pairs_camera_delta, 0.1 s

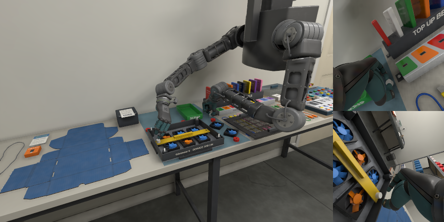R -38 107 848, -42 89 19, 35 35 -87, 14, tips 15 27 124, 15 67 125, 7 44 75, -10 40 66. L 272 28 1155, 6 92 38, 36 33 -87, 5, tips 19 -33 106, 18 -60 108, 6 -45 62, -10 -43 56. Base. Camera 1292, -6 -92 -38

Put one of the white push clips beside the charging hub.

R: position x=+0 y=+2 z=+1 grip=+1 thumb thumb_x=+0 thumb_y=-1 thumb_z=+0 index index_x=+0 index_y=+0 index_z=+0 middle middle_x=+0 middle_y=+0 middle_z=+0 ring ring_x=+0 ring_y=+0 ring_z=+0 | L: position x=+0 y=+1 z=+0 grip=-5 thumb thumb_x=+0 thumb_y=-6 thumb_z=-3 index index_x=+1 index_y=+7 index_z=-4 middle middle_x=+0 middle_y=+0 middle_z=+1 ring ring_x=+0 ring_y=+0 ring_z=+0 | base forward=+0 left=+0 turn_left=+0.0
